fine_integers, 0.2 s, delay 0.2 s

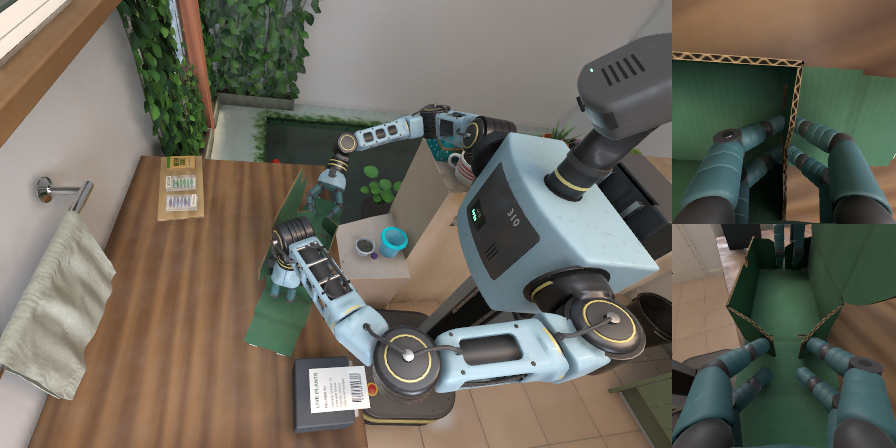R 432 -219 34, 22 78 -58, 96 -27 0, 38, tips 18 -22 131, 19 31 131, -19 21 130, -19 -22 130. L 512 27 19, 0 0 -100, 21 98 0, 0, tips 19 8 128, 19 -4 127, -19 -5 128, -19 7 128. Base. Camera 521 400 743, -14 -63 -76, -98 1 18
43233,-21941,3432,-19096,-14401,-9783,3766,1845,-2236,13062,1857,3150,13061,-1857,2150,13045,-1857,-2168,13033,51216,2669,1946,3358,31210,74,0,1894,795,12804,1857,-433,12703,-1857,-539,12762,-1857,666,12792,0,0,0

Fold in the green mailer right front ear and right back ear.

43298,-21880,3455,-19109,-14418,-9787,3807,1845,-2306,13087,1857,3212,13055,-1857,2217,13025,-1857,-2268,13033,51220,2637,1822,3345,31232,45,0,1912,-1506,11394,1857,2845,10007,-1857,2939,9589,-1857,-2924,9893,-1,5,-1
